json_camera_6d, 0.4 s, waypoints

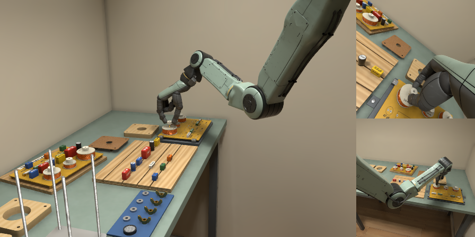R -33 5 1387, 1 96 30, -96 -7 28, 6, tips 20 40 148, 21 75 149, 8 53 80, -13 50 71. Camera 503, -1 -95 -30
{"arm": {"position": [-0.033, 0.005, 1.387], "rotation": [-0.287, 0.286, -0.914, -0.958, -0.073, 0.278], "gripper": 0.006, "thumb": [0.020, 0.040, 0.148], "index": [0.021, 0.075, 0.149], "middle": [0.008, 0.053, 0.080], "ring": [-0.013, 0.050, 0.071]}}

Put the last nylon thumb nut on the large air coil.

{"arm": {"position": [-0.034, 0.009, 1.388], "rotation": [-0.288, 0.287, -0.914, -0.958, -0.073, 0.278], "gripper": 0.000, "thumb": [0.021, 0.043, 0.147], "index": [0.022, 0.072, 0.149], "middle": [0.008, 0.053, 0.081], "ring": [-0.013, 0.050, 0.071]}}
